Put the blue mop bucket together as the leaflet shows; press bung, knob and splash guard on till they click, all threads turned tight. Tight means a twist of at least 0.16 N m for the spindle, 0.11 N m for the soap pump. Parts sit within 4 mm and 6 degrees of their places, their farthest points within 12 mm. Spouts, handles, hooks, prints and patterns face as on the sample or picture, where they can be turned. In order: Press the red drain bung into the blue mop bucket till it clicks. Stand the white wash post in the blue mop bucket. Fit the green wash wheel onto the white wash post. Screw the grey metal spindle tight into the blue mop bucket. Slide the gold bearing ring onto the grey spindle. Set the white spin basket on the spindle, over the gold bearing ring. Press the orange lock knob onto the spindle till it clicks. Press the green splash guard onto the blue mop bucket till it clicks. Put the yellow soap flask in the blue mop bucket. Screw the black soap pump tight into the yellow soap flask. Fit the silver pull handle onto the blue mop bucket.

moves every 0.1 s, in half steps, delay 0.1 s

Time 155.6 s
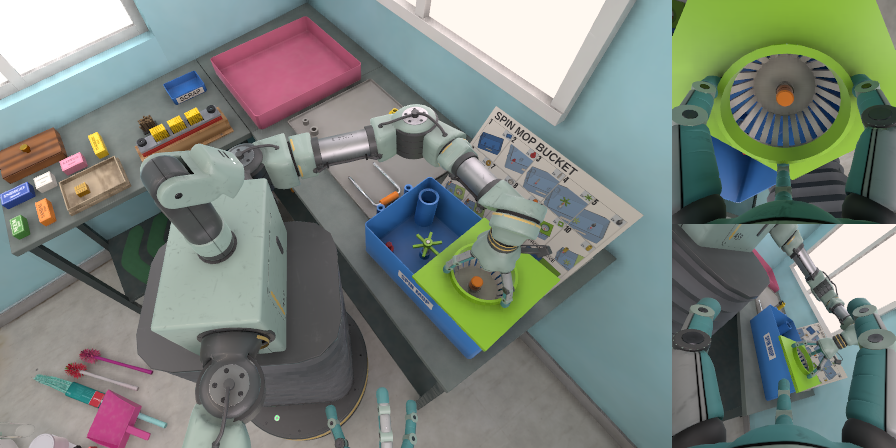C559 R501675265493507600592462509142t500418647i571541647m429541647e442655179 L568705336501600499539499408142t500581646i567461647m432459647e529651396

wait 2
L496494502t500488504i483509505m516509505
L496496502t500499500i500500501m500500501
Lt500501500i501499500m499499500
L496494502t500502500i502499500m498499500
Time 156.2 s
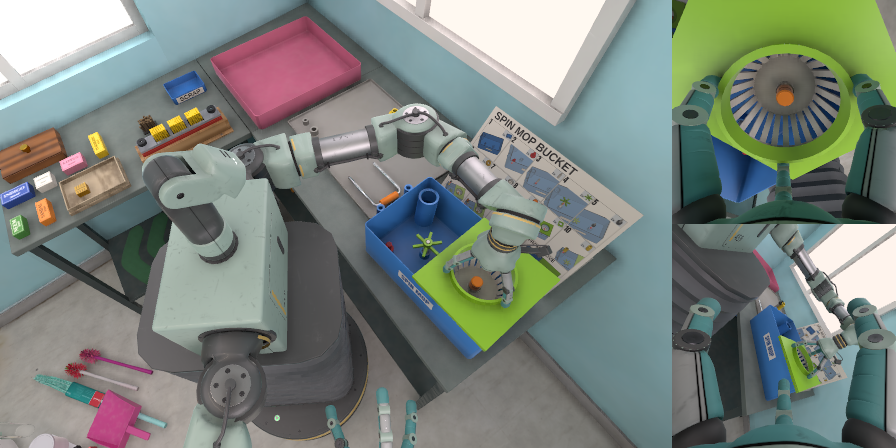C559 R501675265493507600592462509142t500418647i571541647m429541647e441655179 L568705336501600499539499408142t500583645i569460647m431458647e529651396

L496480502t500503499i502499499m498499499
L496464502t500506496i506496496m494497496
L498452503t500507496i508496495m493497495
L498452503t500504497i506496496
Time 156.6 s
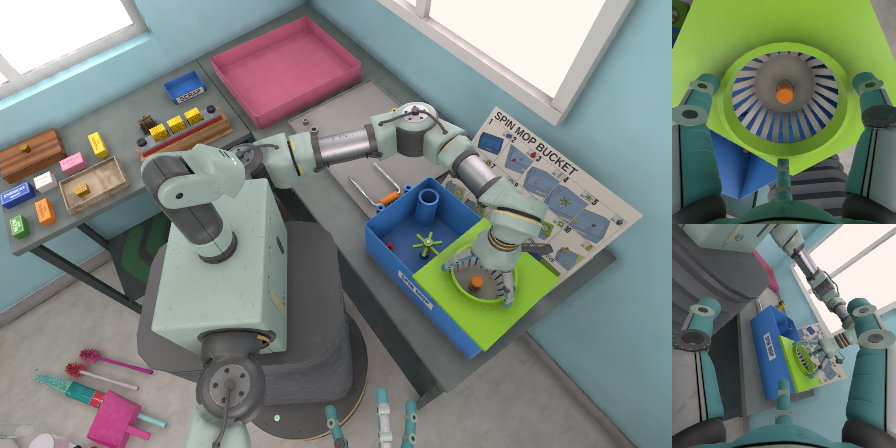C559 R501675265493507600592462509142t500418647i571541647m429541647e441655179 L568703336501600500539499408142t500587644i572458646m428457646e529649396

L499466502t500501499i503498498
Lt500499500
Lm499500500
hold
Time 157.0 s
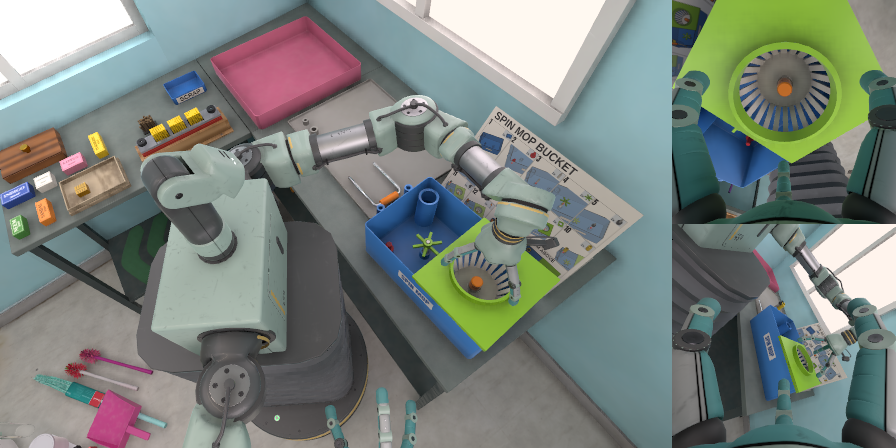C559 R501675265493507600592462509142t500418647i571541647m429541647e441655179 L568696336501600500539499408142t500591641i578455642m423455642e529644395

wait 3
L495478506499500494500t500492505i493504505m507505505
L493456515496500489500t500489505i490506505m511506505
L487432543493498479500t500490504i490506504m511506504e482478562
L479428572492498471500t500493501i491505501m509505501
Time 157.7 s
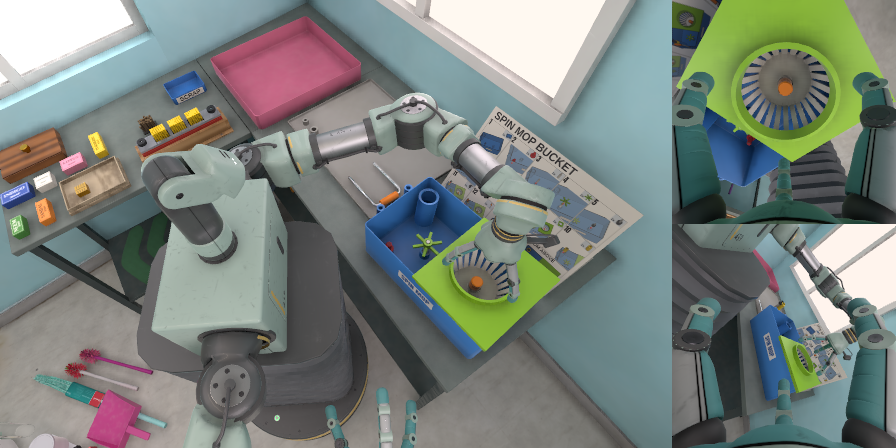C559 R501675265493507600592462509142t500418647i571541647m429541647e441655179 L568692337504600498539497408142t500582646i571459646m429459646e527642400

L471442605493498467500i489506500m511506500
L466464621496498466500t500497500i490506500m510506500
L466486631500496467500t500494500i490506500m510506500
L464500632504496470500t500490500i490506500m510506500
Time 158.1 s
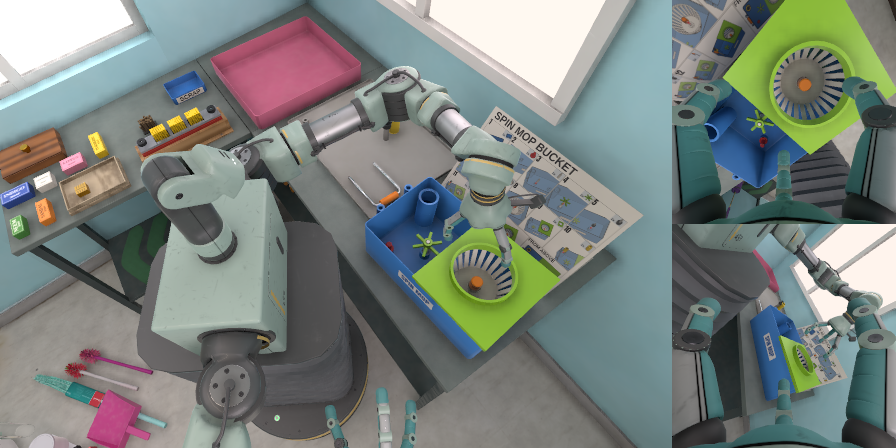C559 R501675265493507600592462509142t500418647i571541647m429541647e441655179 L564683355524597495538486409123t500575646i558466647m442467647e518641423

L464510632507496472500t500490500i490506500m510506500
L464514632510496475500t500491500i490506500m510506500
L466516631510496477500t500491500i489506500m510506500e414528600
L466514631512494481500t500491500i489506500m510506500
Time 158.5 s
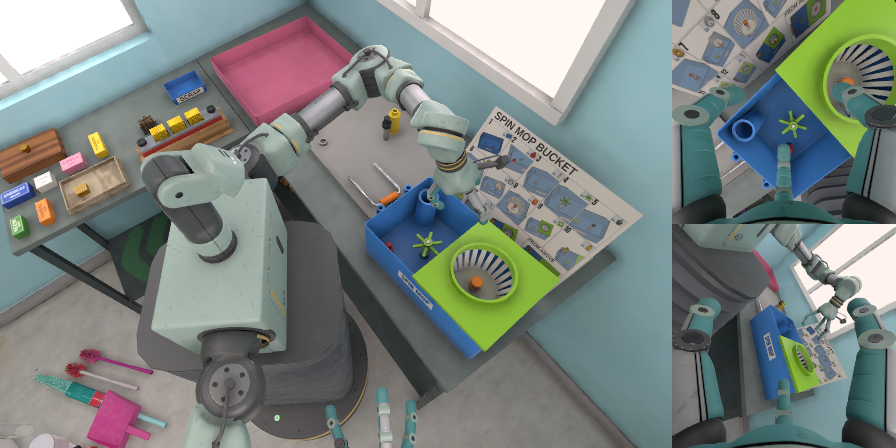C559 R501675265494507600592462509142t500418647i571541647m429541647e441655179 L558685377540591500538483409096t500563647i546474647m454474647e504644443

L466516631514494486500t500491500i490506500m510506500
L467514632517494491500t500491500i490506500m510506500
L467514632518494494500t500490500i490506500m510506500
L467514632517494498500t500489500i490506500m511506500
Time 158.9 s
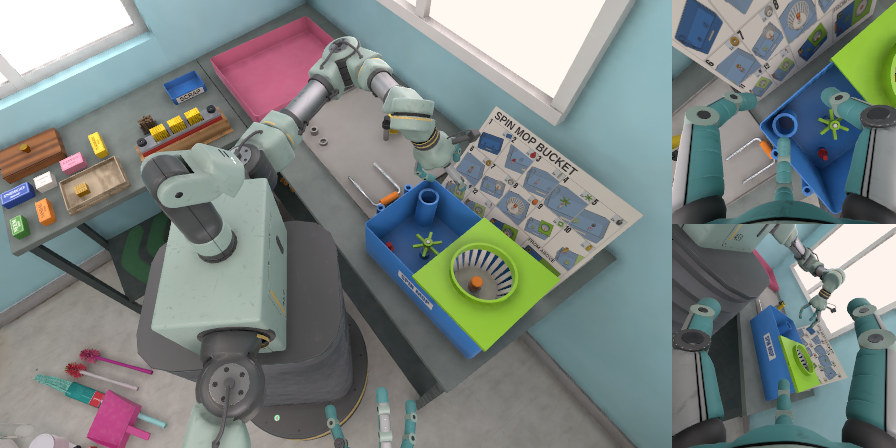C559 R501675265493507600592462509142t500418647i571541647m429541647e442655179 L553688400548587509539487409070t500551647i534481647m466481647e487647456

L467514632515494504500t500488500i489506500m511506500
L468514630514494508500t500488500i496503500m505503500
L470512632512494514500t500488500i495503500m505503500
L470512632510494516500t500488500
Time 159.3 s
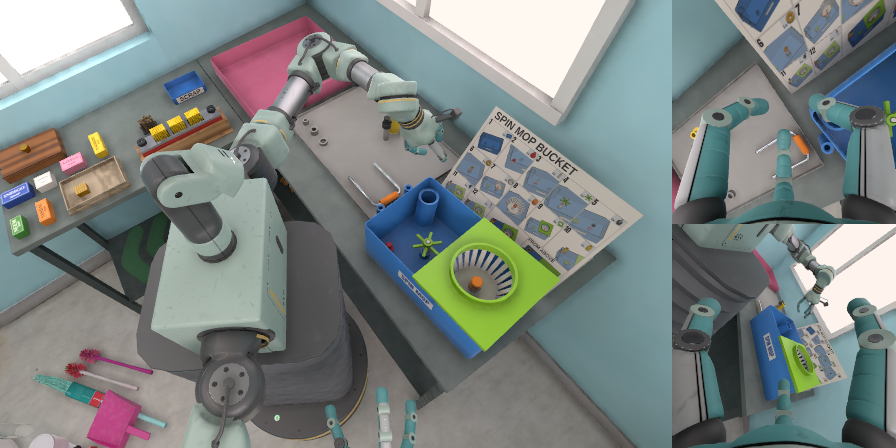C559 R501675265493507600592462509142t500418647i571541647m429541647e442655179 L548690421546587517542495410046t500538647i524486647m476486647e475649463

L470512632505494519500t500498500i495502499m504503499
L469514630501494521500t500492497i487507495m512507495
L470514632497494523500t500498499i498501499m502501499
L470514632495496526500t500490497i491505496m509505496
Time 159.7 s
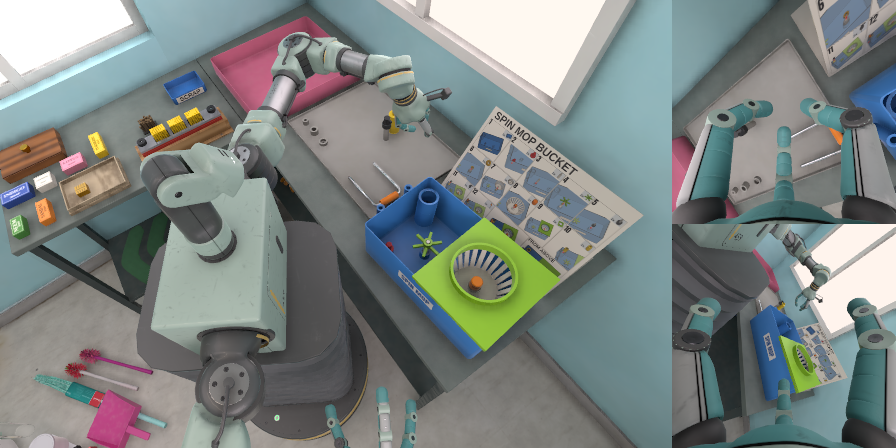C559 R501675265493507600592462509142t500418647i571541647m429541647e442655179 L543693446534591522546504411025t500526645i515491644m484491644e461651468

L472514633491496528500t500500501i506496502m494496502
L470514632488496529500t500499500i499501500m501500500
L471520630483496528500t500502502i507496503m493496503
L471528627480498525500
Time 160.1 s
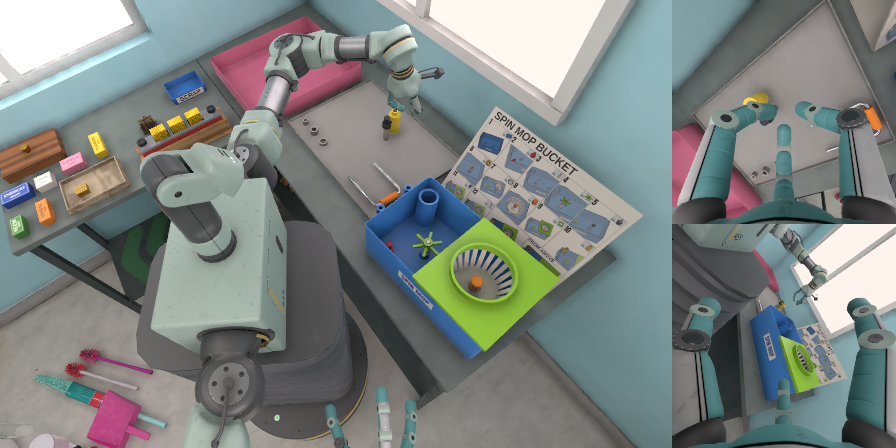C559 R501675265494507600592462509142t500418647i571541647m429541647e442655179 L537697469518597516547506412025t500524645i516491645m484490645e458652468

L474546617477498525500
L479558601480498522500
L485562567485498516500
L491556534490500510500
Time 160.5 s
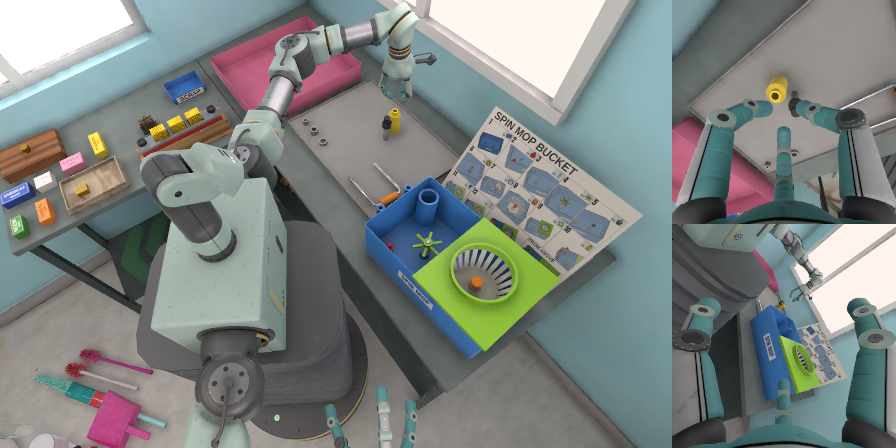C559 R501675265494507600592462509142t500418647i571541647m429541647e442655179 L533704487505600504548502412032t500524646i520488647m480488647e463652467

L494534511
L496514502
hold
hold
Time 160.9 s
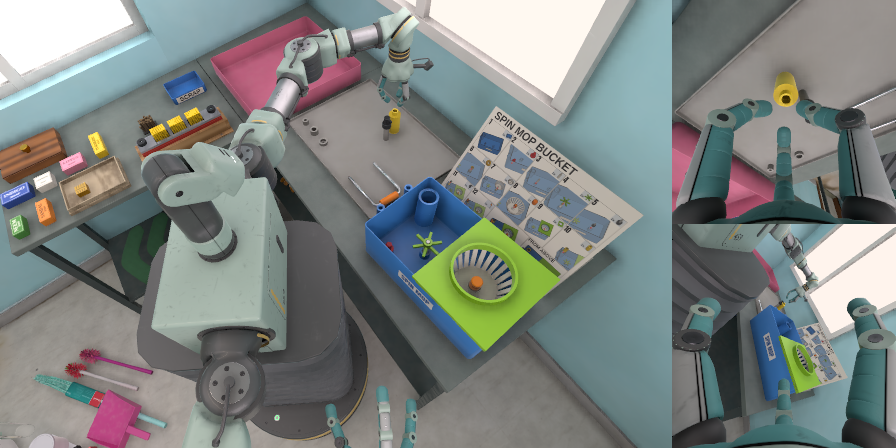C559 R501675265493507600592462509142t500418647i571541647m429541647e442655179 L532711491500600499547499412032t500524646i520488647m479488647e466654466

hold
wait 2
L500498497
L501496496
hold
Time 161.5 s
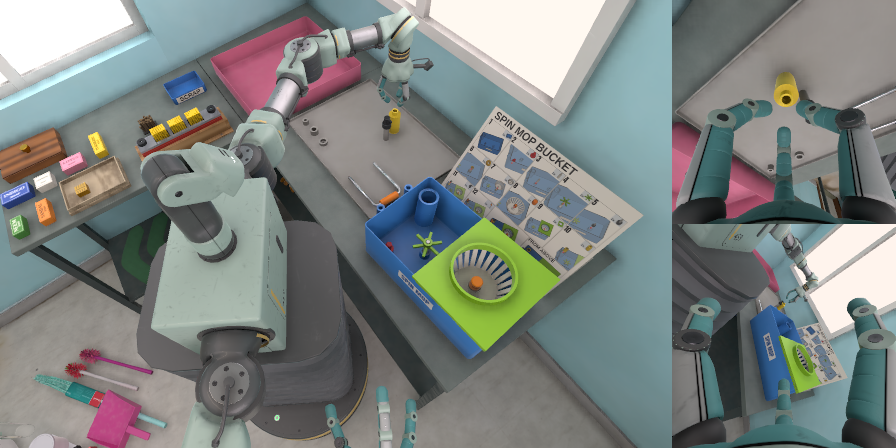C559 R501675265493507600592462509142t500418647i571541647m429541647e442655179 L533711491500600500548500412032t500524646i520488647m479488647e466654466

L500496497
hold
hold
L497516498
L497534495
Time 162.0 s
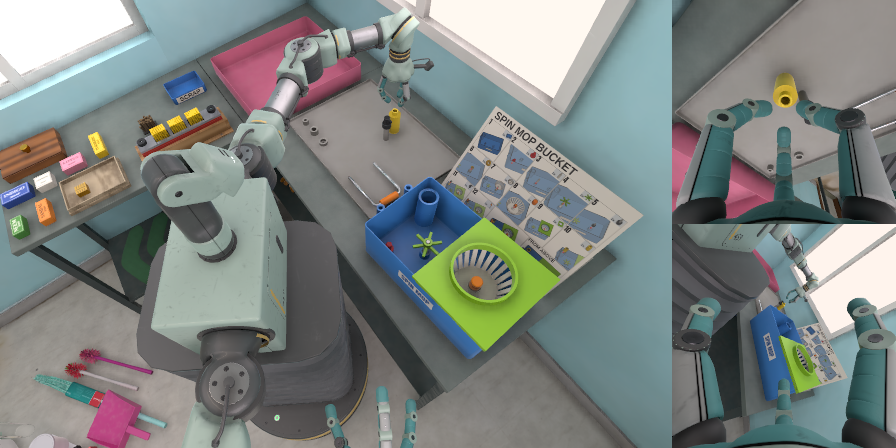C559 R501675265493507600592462509142t500418647i571541647m429541647e442655179 L533712491500600500547500412032t500524646i521488647m479488647e467654466

L497550495
L498550496500498500500
L498544499
L498534499
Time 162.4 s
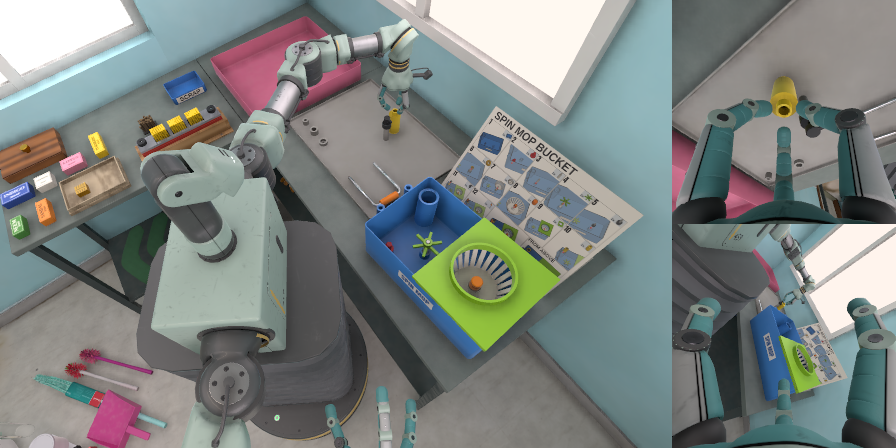C559 R501675265493507600592462509142t500418647i571541647m429541647e442655179 L533721490500600500548500412032t500524646i521488647m479488647e467657466

L497520500
hold
hold
hold
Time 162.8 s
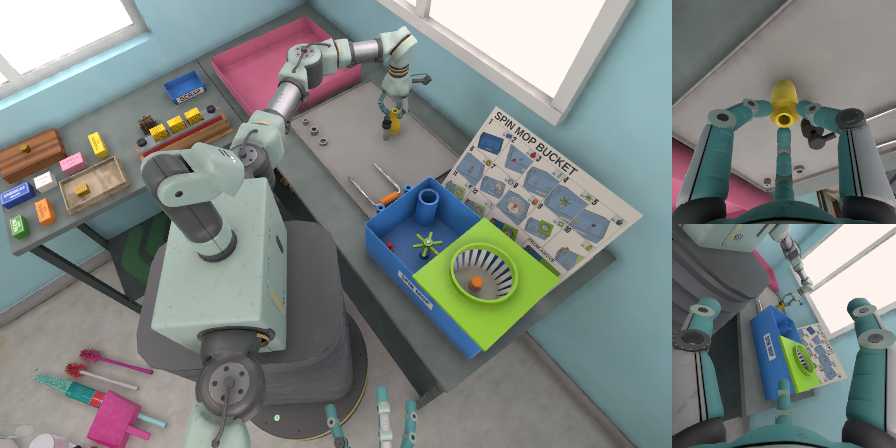C559 R501675265493507600592462509142t500418647i571541647m429541647e442655179 L533724491500600500548500412032t500524646i521488647m479488647e467658466

Lt500496500i497502500m504502500
L498498499t500495500i496503500
Lt500495500i496503500m504503500
Lt500495500i496503500m504503500
Lt500498499i497501499m503502499
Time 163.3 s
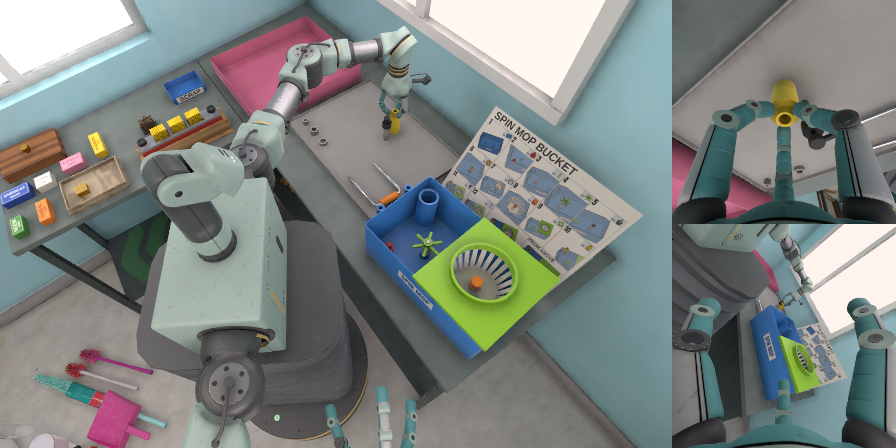C559 R501675265493507600592462509142t500418647i571541647m429541647e442655179 L533724491500600500548500412024t500520647i518490647m482490647e467658466

Lt500493496i491505495m509505495
Lt500489494i485509491m515509491
L498496499t500487494i483510490m517510490
L498478499
L498452499
L498418499
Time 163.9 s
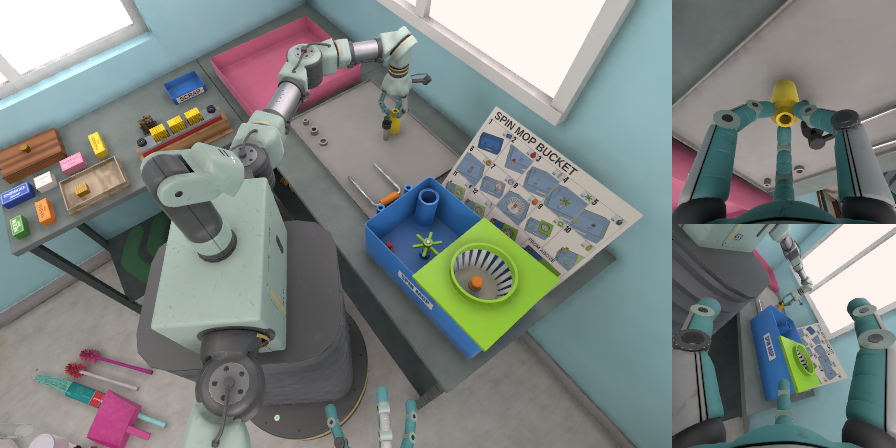C559 R501675265493507600592462509142t500418647i571541647m429541647e442655179 L533723491500600500548500412024t500520646i518490647m482490647e467658466

L497394498
L498378493
L499374489503500500500
L500384477511498493500
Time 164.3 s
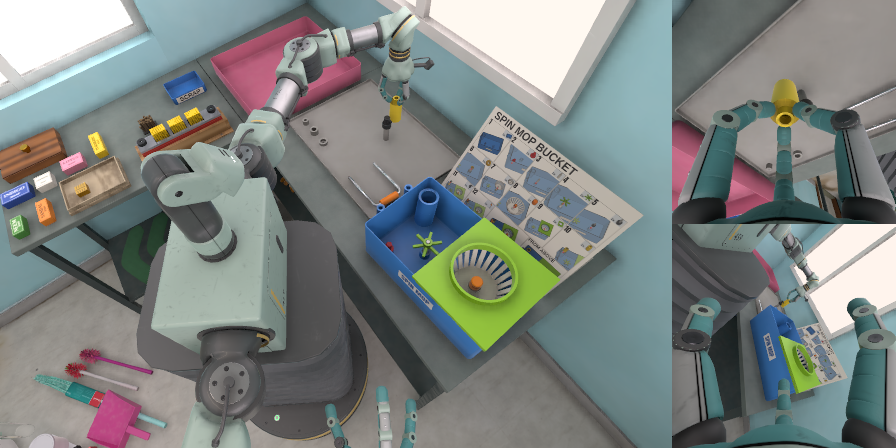C559 R501675265493507600592462509142t500418647i571541647m429541647e442655179 L533707490500600500548500412024t500520646i518490647m482490647e466653466

L503398464517496485500
L502420446524492476500
L504436430528492471500
L507458411528490468500
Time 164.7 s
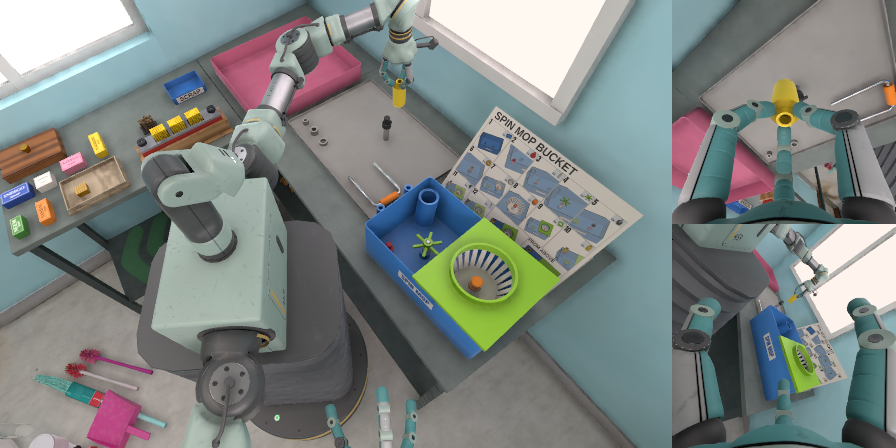C559 R501675265493507600592462509142t500418647i571541647m429541647e442655179 L534688484510599511551504414024t500520646i518490647m482490647e459648468

L510474396524490466500
L513486383518490464500
L515490374514490463500e492500501
L514492369506490467500
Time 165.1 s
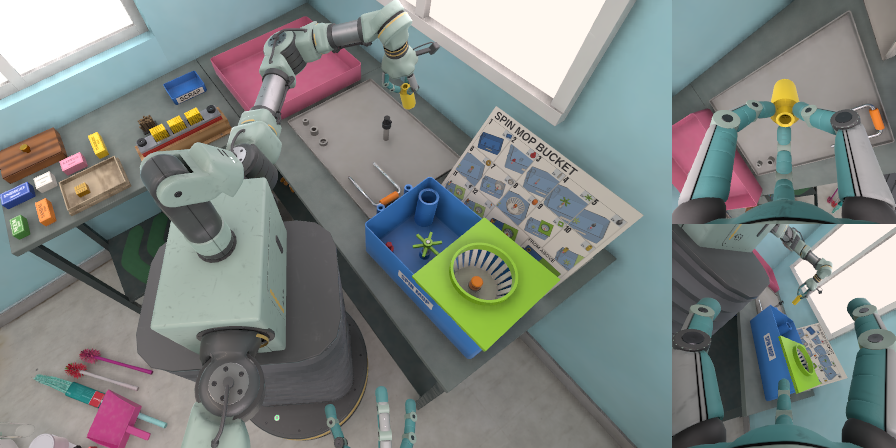C559 R501675265493507600592462509142t500418647i571541647m429541647e442655179 L536684467528592526557506418024t500520646i518490647m482490647e455650469

L514492369498492473500
L514492369489492481500
L517492371482492491500
L519492372474492500500
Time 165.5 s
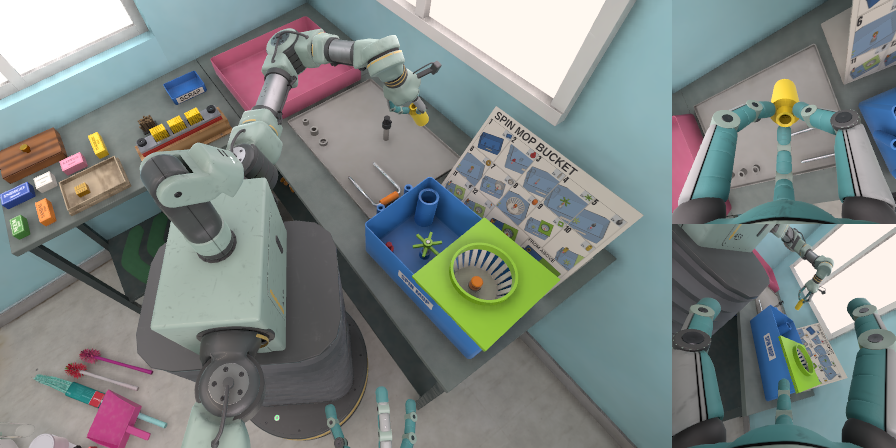C559 R501675265493507600592462509142t500418647i571541647m429541647e442655179 L540682444541587527562496421024t500520646i518490647m482490647e462648467

L519492372471492511500
L518490377470490519500
L519490382471490528500
L518492390473490535500
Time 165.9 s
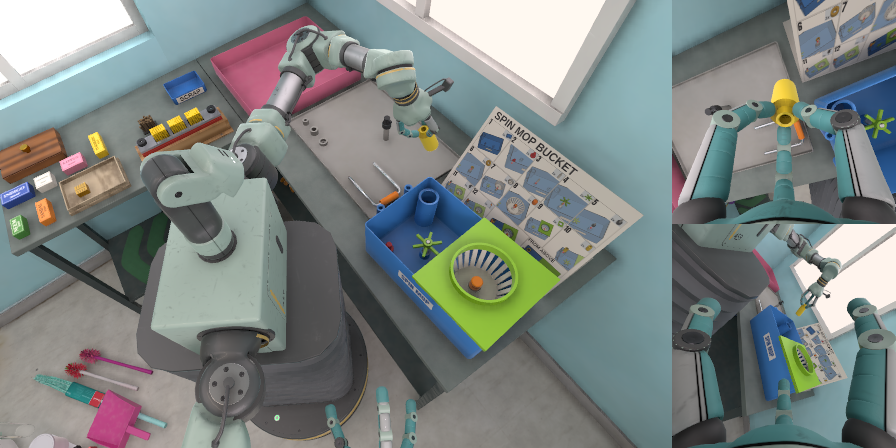C559 R501675265493507600592462509142t500418647i571541647m429541647e442655179 L543682424536592516565488425024t500520646i518490647m482490647e474645463

L518494397477490538500
L517502404482490539500
L514510414486492537500
L509526441489494530500
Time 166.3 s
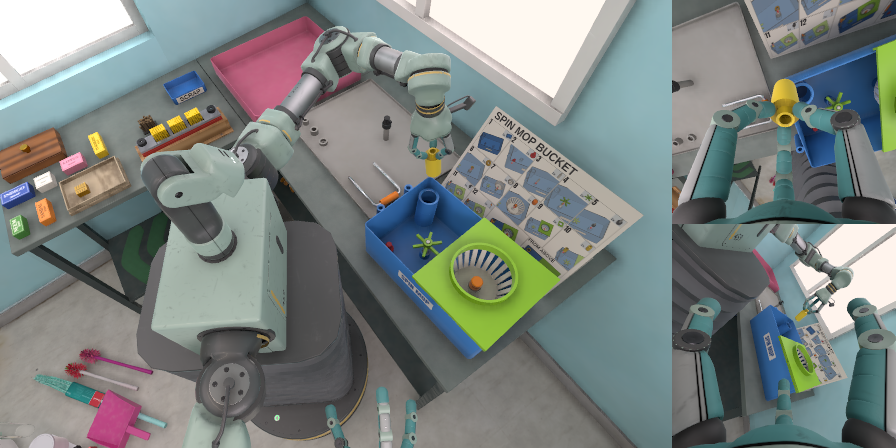C559 R501675265493507600592462509142t500418647i571541647m429541647e442655179 L546681405514599504572493431024t500520646i518490647m482490647e491641453

L505534468494496518500
L499530492
hold
L496502502500500500500
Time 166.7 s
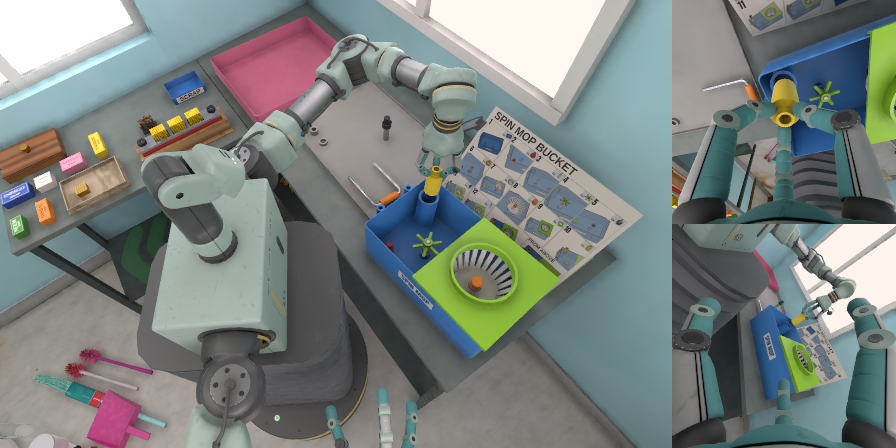C559 R501675265493507600592462509142t500418647i571541647m429541647e441655179 L547687397500600500575500434024t500520646i518490647m482490647e499643447

hold
hold
L499510502
L498522503
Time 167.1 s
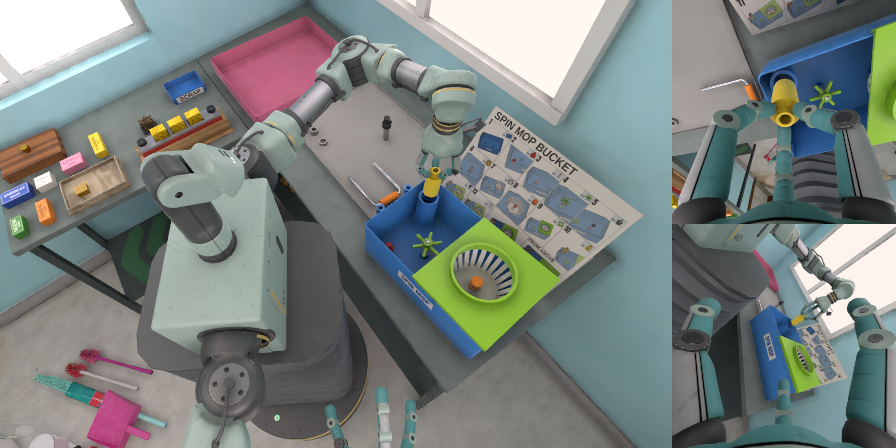C559 R501675265493507600592462509142t500418647i571541647m429541647e442655179 L547687397500600500575500434024t500520646i518490647m482490647e499643447

L496528505
L496526505
L498522503
L499520502
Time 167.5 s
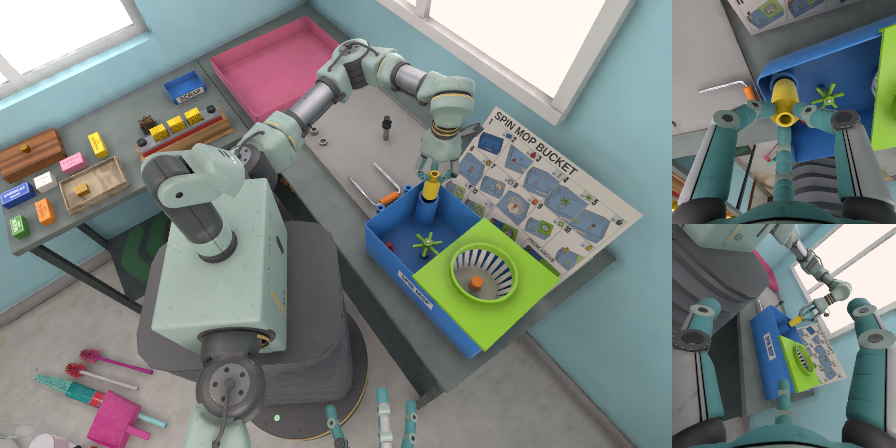C559 R501675265493507600592462509142t500418647i571541647m429541647e442655179 L547692398500600500575500434024t500520646i518490647m482490647e499646448

L499516502
L499512502
L497508500
hold
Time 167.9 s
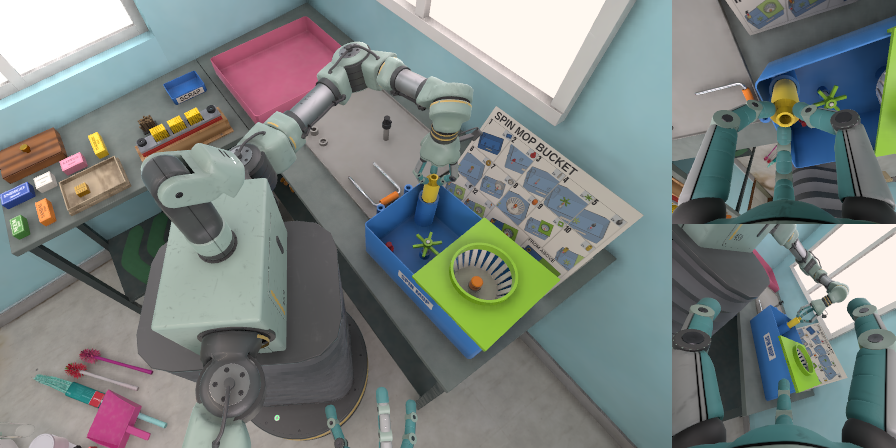C559 R501675265493507600592462509142t500418647i571541647m429541647e442655179 L547695398500600500575500434024t500520646i518490647m482490647e499648448

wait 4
L498498503
hold
hold
L498510503
